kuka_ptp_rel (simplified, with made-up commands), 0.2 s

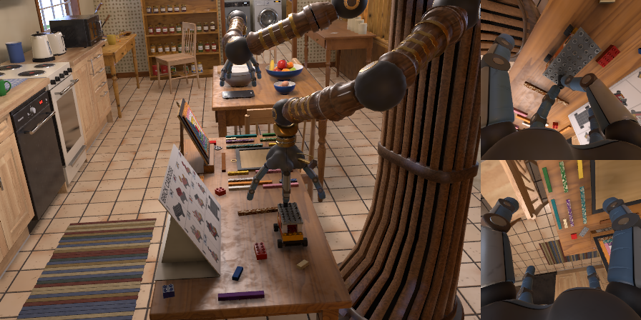R joints 29 66 79 95 -66 -102 -130, 259 -852 1074, 0 0 -100, 98 18 0, 195, tips 0 -110 179, 109 0 179, 0 109 179, -109 0 179. L joints 29 77 -119 113 65 -70 -24, 502 31 899, 0 0 -100, 44 90 0, 10, tips 0 14 178, 116 0 177, 0 -16 178, -116 0 177. Torso joints 483. Base. Camera 1150 1199 1598, -36 -85 -39, -91 41 -4

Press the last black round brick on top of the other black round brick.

L: GRIP(0.0)
